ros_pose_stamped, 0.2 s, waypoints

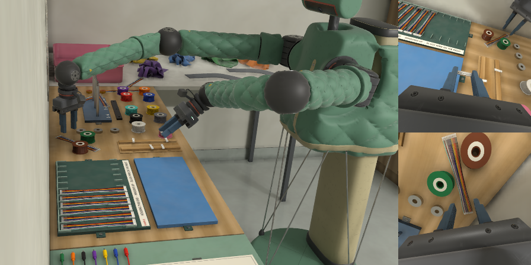R 1028 -85 833, -1 0 -100, 71 70 0, 42. L 711 107 888, 77 2 -64, 3 -100 0, 32. Base. Camera 1077 1688 1545, -28 -89 -37, -96 26 9
right_pose: {position: {x: 1.0278, y: -0.0847, z: 0.8330}, orientation: {x: -0.387, y: -0.922, z: 0.000, w: 0.003}}
right_gripper: {position: 0.0416}
left_pose: {position: {x: 0.7107, y: 0.1070, z: 0.8884}, orientation: {x: -0.906, y: -0.013, z: -0.422, w: 0.007}}
left_gripper: {position: 0.0317}
base: {forward: 0.0000, left: 0.0000, turn_left: 0.000}

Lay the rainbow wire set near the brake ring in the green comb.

right_pose: {position: {x: 1.0295, y: -0.0872, z: 0.8191}, orientation: {x: -0.387, y: -0.922, z: 0.002, w: 0.002}}
left_pose: {position: {x: 0.7107, y: 0.1068, z: 0.8884}, orientation: {x: -0.906, y: -0.013, z: -0.423, w: 0.007}}
left_gripper: {position: 0.0000}
